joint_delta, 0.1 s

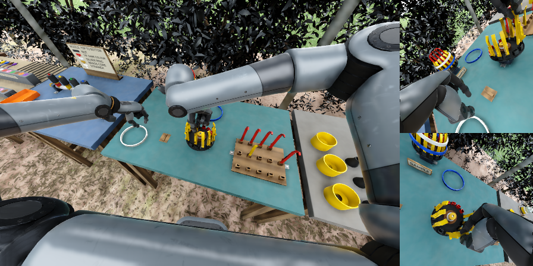R joints 103 32 -91 109 92 -90 129, 460 59 207, -33 6 -94, 76 -58 -30, 0, tips 16 37 123, 24 52 125, 6 44 64, -14 43 57. L joints 36 103 -54 124 91 -30 1, 512 332 153, -1 0 -100, -84 55 0, 10, tips 17 -27 124, 25 -65 125, 6 -44 75, -13 -40 66. Torso joints 681. Base. Camera 125 9 620, 60 7 -79, 11 -99 0

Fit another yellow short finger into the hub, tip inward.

R498499498499497502501500t502507498i500493497m500500500r500500500 L500500500500501500499500t500500500i500500500m500500500r500500500 B500500500
